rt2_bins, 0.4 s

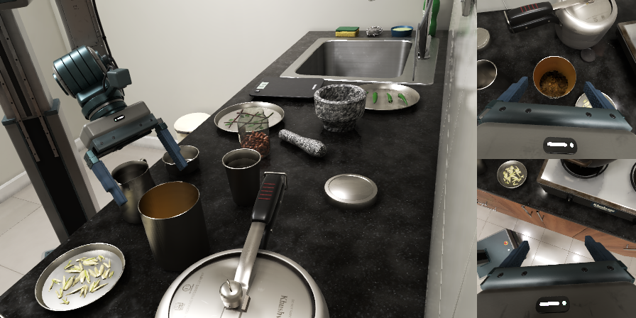R 719 -254 225, 22 47 -86, 93 -36 4, 110. L 653 308 145, 57 30 -77, 46 -89 0, 110. Camera 1198 309 472, -83 23 -51, 32 94 -11

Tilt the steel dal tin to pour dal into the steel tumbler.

0 128 128 128 128 128 128 0 143 139 90 129 127 128 0
